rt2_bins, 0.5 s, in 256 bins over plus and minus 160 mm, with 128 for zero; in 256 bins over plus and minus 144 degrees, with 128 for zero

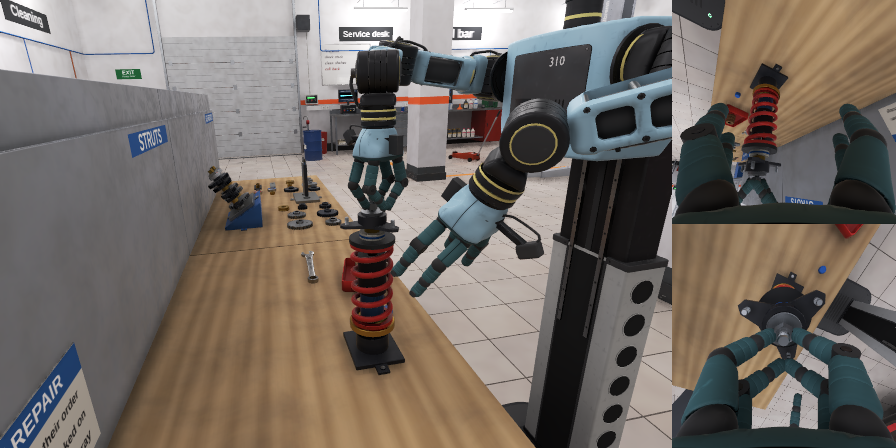R 478 53 1081, 0 0 -100, -92 -40 0, 13, tips 18 -15 130, 19 14 130, -19 6 127, -19 -4 127. L 447 220 1030, 26 -45 -86, 86 50 0, 112, tips 19 66 131, 19 -66 131, -19 -66 131, -19 66 131. Base. Camera 696 687 1264, -20 -93 -31, -97 22 -3

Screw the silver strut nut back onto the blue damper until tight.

0 141 127 128 128 128 81 255 128 126 129 128 130 129 128 130 130 128 126 129 128 128 128 128 128 128 0 128 128 128 128 128 128 128 128 128 128 128 128 128 128 128
